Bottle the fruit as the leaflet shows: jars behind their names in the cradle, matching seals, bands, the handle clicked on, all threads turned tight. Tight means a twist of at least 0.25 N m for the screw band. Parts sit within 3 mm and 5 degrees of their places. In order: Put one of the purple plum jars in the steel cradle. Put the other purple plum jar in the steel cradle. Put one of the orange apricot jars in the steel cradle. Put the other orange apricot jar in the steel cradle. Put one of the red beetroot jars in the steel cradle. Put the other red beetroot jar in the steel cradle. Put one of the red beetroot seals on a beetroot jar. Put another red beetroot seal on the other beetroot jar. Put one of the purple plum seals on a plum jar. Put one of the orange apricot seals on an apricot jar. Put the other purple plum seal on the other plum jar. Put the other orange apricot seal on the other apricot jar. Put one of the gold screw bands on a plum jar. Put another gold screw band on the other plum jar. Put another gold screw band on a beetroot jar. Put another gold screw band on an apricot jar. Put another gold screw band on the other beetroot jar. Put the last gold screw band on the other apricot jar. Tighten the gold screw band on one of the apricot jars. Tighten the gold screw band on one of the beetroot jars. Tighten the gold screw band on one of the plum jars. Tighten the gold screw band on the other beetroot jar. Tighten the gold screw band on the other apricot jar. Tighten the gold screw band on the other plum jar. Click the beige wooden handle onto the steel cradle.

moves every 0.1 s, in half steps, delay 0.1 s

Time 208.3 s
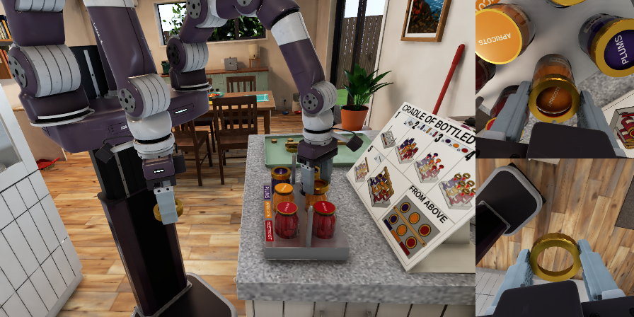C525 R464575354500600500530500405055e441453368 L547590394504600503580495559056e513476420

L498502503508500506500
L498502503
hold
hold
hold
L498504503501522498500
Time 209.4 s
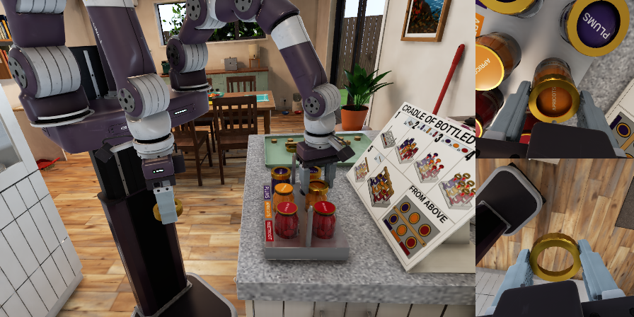C525 R463575354500600500530500405055e441453368 L547590394504600507598495521056e513478418

L497508500501606498500
L497508500501606498500
L496508499500606500500
L496508499500604500500
L496508499500606500500
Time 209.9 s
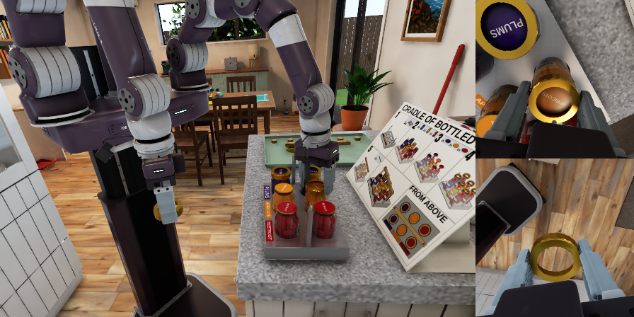C525 R463575354500600500530500405055e441453368 L547591394508600500563495423056e513476419

L496508499500606500500
L494508501500604500500
L493508500500606500500
L493508500500606500500
L492508501500606500500
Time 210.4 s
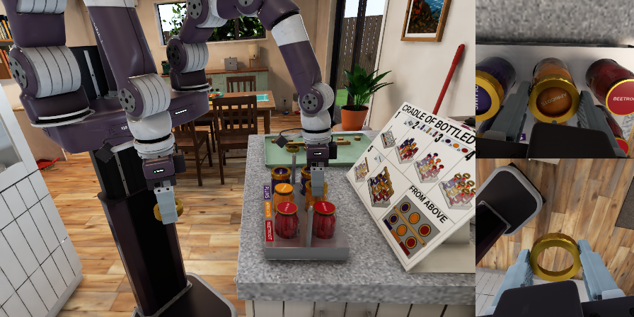C525 R464575354500600500530500405055e441453368 L547591393505600494469495405056e514476421

L493508502502604501500
L492508504502604501500
L492508504500606500500
L492508504501606498500
L492508504503604500500
